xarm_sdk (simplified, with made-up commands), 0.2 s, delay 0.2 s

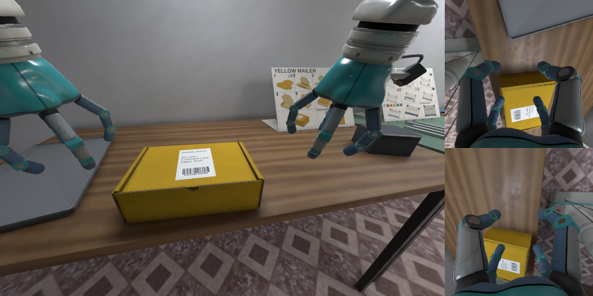R 385 -235 926, 26 -1 -96, -67 72 -19, 79, tips 0 -46 123, 47 0 123, 0 47 123, -47 0 123. L 423 173 923, 22 -1 -98, 71 68 15, 80, tips 0 47 123, 46 0 123, 0 -47 123, -47 0 123. Base. Head -11 27. Camera 167 -17 1035, 88 -16 -45, -18 -98 0
right.set_servo_cartesian([384.9, -235.3, 925.9, -169.0, 10.6, -135.0])
right.set_gripper_position(535)
right.move_thumb(0.0, -46.2, 123.5)
right.move_index(46.8, 0.0, 123.3)
right.move_middle(0.0, 46.5, 122.9)
right.move_ring(-46.6, 0.0, 123.0)
left.set_servo_cartesian([423.0, 173.3, 922.8, 171.0, 9.1, 132.3])
left.set_gripper_position(542)
left.move_thumb(0.0, 46.6, 123.1)
left.move_index(46.2, 0.0, 123.4)
left.move_middle(0.0, -47.1, 122.9)
left.move_ring(-47.3, 0.0, 123.2)
base.move(0.0, 0.0, 0.0)
head.move(-10.6, 26.9)

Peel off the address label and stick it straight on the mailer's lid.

right.set_servo_cartesian([384.6, -235.3, 925.9, -169.0, 10.6, -134.9])
right.set_gripper_position(538)
right.move_thumb(0.0, -46.5, 123.5)
right.move_index(47.2, 0.0, 123.3)
right.move_middle(0.0, 46.9, 123.0)
right.move_ring(-47.0, 0.0, 123.0)
left.set_servo_cartesian([404.0, 210.4, 924.2, 169.6, 10.3, 132.1])
left.move_thumb(0.0, 47.0, 123.3)
left.move_index(46.5, 0.0, 123.4)
left.move_middle(0.0, -47.7, 123.0)
left.move_ring(-47.7, 0.0, 123.2)
